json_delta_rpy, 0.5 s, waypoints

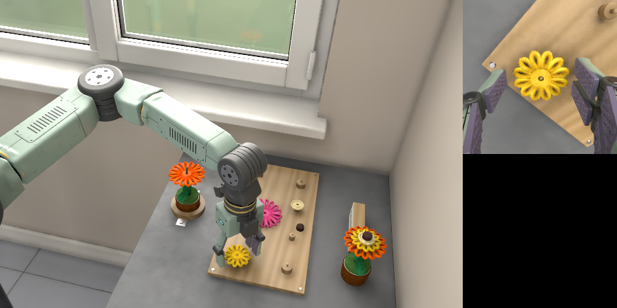R 717 77 44, 1 0 -100, 86 50 0, 71. Base. Camera 664 -531 822, 4 77 -64, 100 -2 4

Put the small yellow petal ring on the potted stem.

{"arm": {"position": {"x": -0.1, "y": 0.4, "z": -0.3}, "grip": 0.44}, "base": {"forward": 0.1, "left": 0.0, "turn_left": 0.0}}
